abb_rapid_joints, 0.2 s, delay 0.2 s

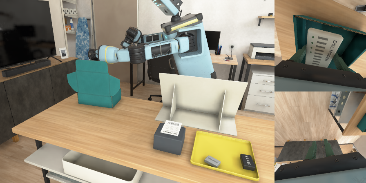R joints 95 29 -67 117 56 -106 79, 495 -109 1032, 45 -3 -89, 6 100 0, 26. L joints 101 29 -86 61 72 -88 109, 633 290 906, 5 19 -98, -97 24 0, 85. Torso joints 454. Base. Camera 318 1481 1350, 2 -93 -37, -100 -3 1
T_ROB_R: MoveAbsJ [95.1,29.2,-67.4,117.1,56.4,-106.2,78.9], vmax, fine, tool0;
T_ROB_R: g_MoveTo 25.6;
T_ROB_L: MoveAbsJ [101.0,29.0,-86.4,61.2,72.2,-88.5,108.8], vmax, fine, tool0;
T_ROB_L: g_MoveTo 84.6;
Set_torso [453.7];
Set_base [0.0,0.0,0.0];

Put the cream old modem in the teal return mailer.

T_ROB_L: MoveAbsJ [96.1,26.8,-86.6,56.8,69.7,-83.5,107.8], vmax, fine, tool0;
T_ROB_L: g_MoveTo 71.2;
Set_base [-0.2,0.1,0.0];
